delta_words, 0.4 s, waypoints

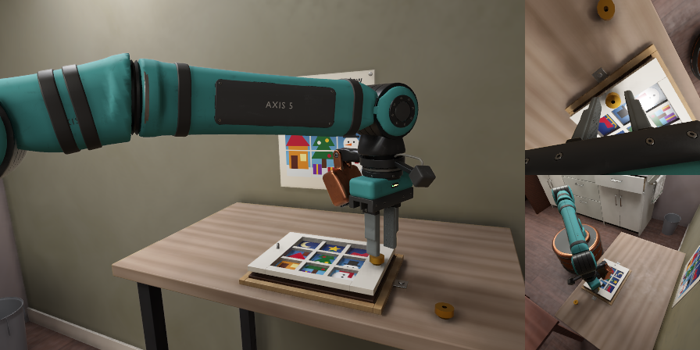R 188 254 600, 0 100 0, -80 0 -60, 36. Camera 326, -1 20 98, 100 6 0

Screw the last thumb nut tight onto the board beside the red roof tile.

R right 54 down 12 near 102 ccw 17
